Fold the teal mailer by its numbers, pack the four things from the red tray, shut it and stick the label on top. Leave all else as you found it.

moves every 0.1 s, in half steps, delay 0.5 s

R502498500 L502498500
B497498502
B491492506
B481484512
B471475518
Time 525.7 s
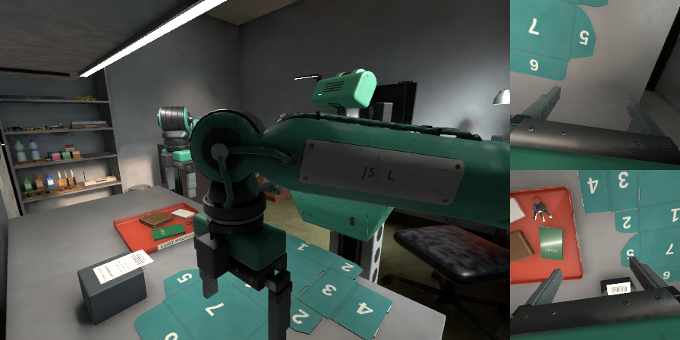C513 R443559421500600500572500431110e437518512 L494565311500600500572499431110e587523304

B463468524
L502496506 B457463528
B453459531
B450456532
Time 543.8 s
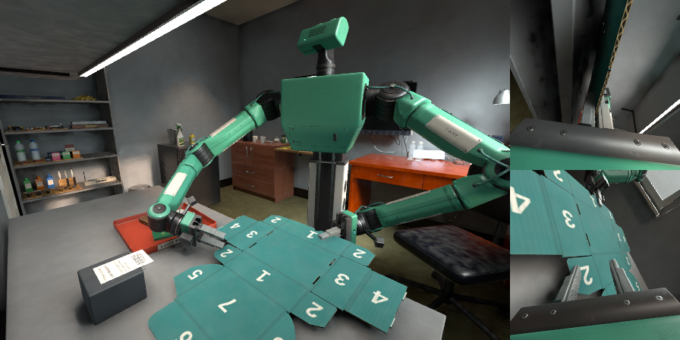C513 R475596410593530479515416449048e439546507 L553596415410513459490401490003e669538396

L524458497508498494500
L522466499506500494500
L514480500504500498500
hold
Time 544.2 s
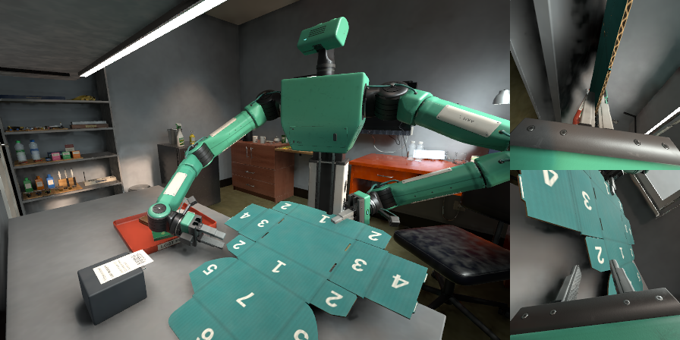C513 R475596410593530479515416449048e439546507 L561582414412525461481404482003e682524397

hold
L498498502
R506498500
R530494491
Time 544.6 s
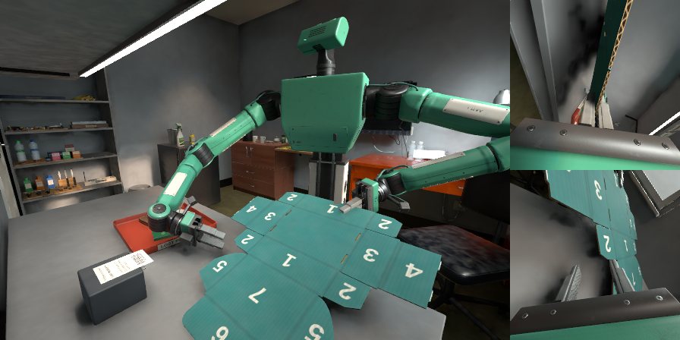C513 R475596410593530479515416449048e439546507 L566576414413531462477406477003e688517399

R555490480498500500500
R567488476
R563488476
R553490482e509502484
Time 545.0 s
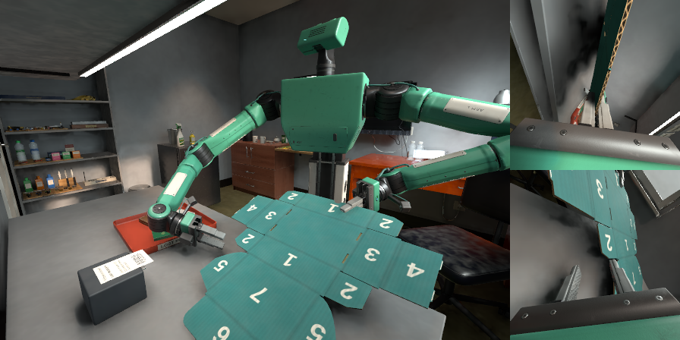C513 R475596410593530479515416449048e439546507 L565576414413531461477405477003e688517399

R536492489500502502476
R518488493
R506482494500500500465
R500478494
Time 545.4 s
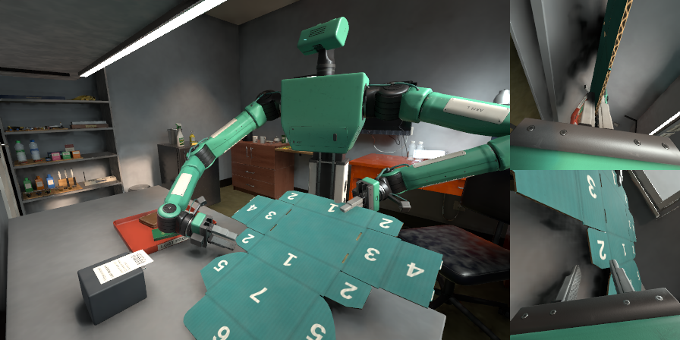C513 R487594405593529479515415449048e442548505 L566576414413531462477405477003e688517399

R498480496
hold
R500492502496500502500 L502498502502500498500
R502488504484500515500 L500500500510502490500
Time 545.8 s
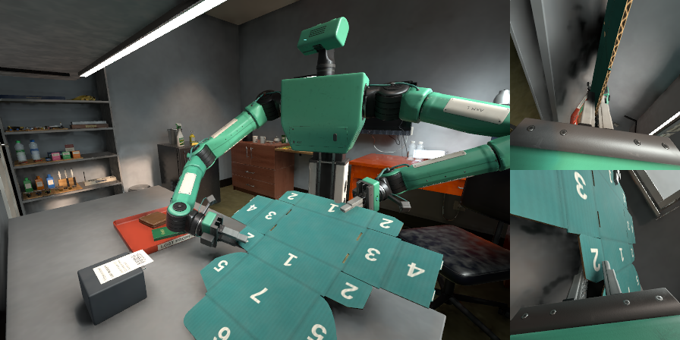C513 R492592402593530479516415449005e442547503 L565576414413531462477405477003e688517399

R502482504471500529500 L498500500517502481500
R502476504463500535500e471472527 L498502502523500475500
R504480506463498535500e473472527 L496506502525500473500
R506484508463500535500e475474529 L496510500527500473500
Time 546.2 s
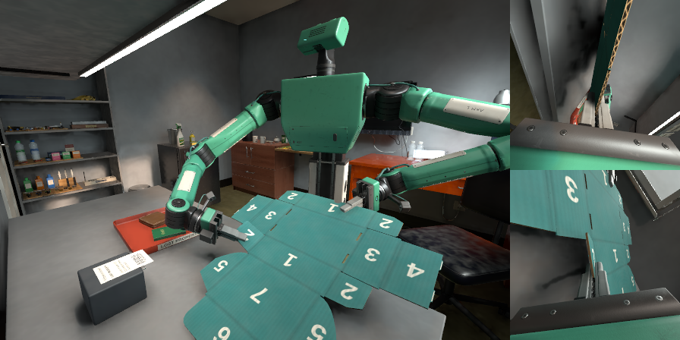C513 R492589401593531478517415451002e441546503 L566576414413532462476406475003e688517399

R508486508463498535500 L494512500527500473500
R510488510461498535500 L494514498527500473500
R512492512463498535500 L494518498525500473500
R512496514463498535500 L492520498525500475500e459470467
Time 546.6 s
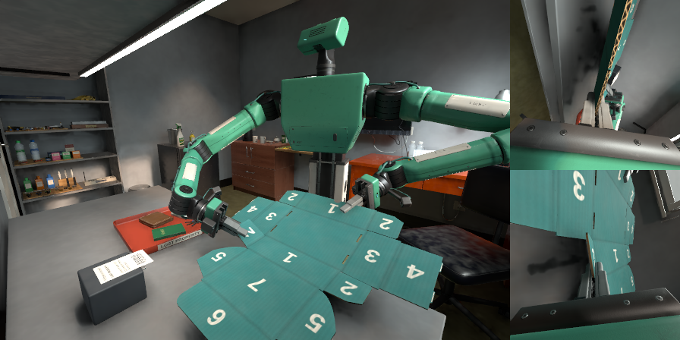C513 R492586402584545470536412469002e436541509 L565576413419549468463415463003e687511396

R515498516463496533500 L492522498525500473500e451470466
R517500515459492529500 L492522496525500473500e449468466
R517506517457488528500 L492524494525500473500e447476470
R515512517455480526500 L490528494525500473500e445480470
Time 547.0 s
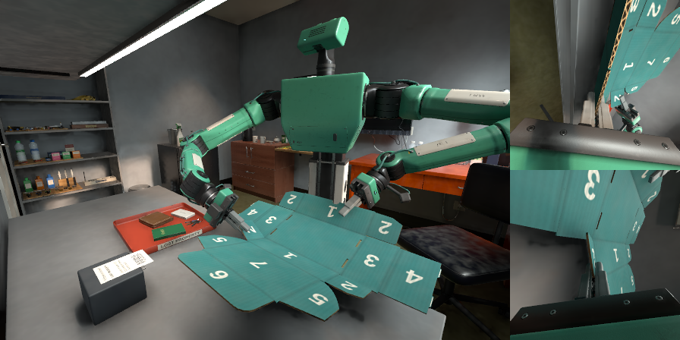C513 R494584404568557454562422493002e431536516 L565579412431570481447433448003e682503391

R515516517453474522500 L490530494523500473500e443490472
R517518515453470524500 L490530492523500473500e441492474
R517522517455470526500 L490532492523500473500e441498476
R517522515457468528500 L488532492523500475500e433494476
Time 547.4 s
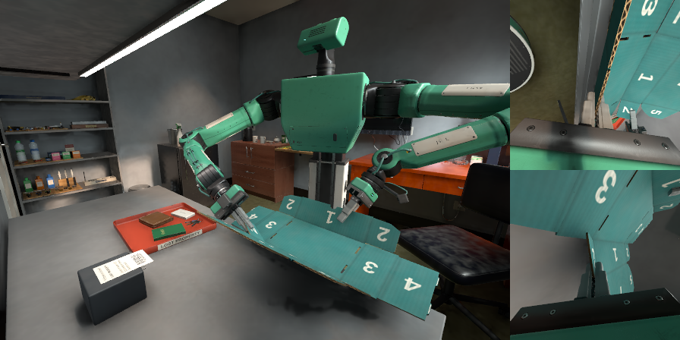C513 R496584406557556441576437514002e429535523 L564583411443582493438452438003e673498385

R519528517461468527500e518534507 L490538492523500475500e429498476
R519526515461466531500e528546513 L488538490523500473500
R518528513465468531510e532550513 L488536490521500473500
R514522512479478521500 L488524492519500477500
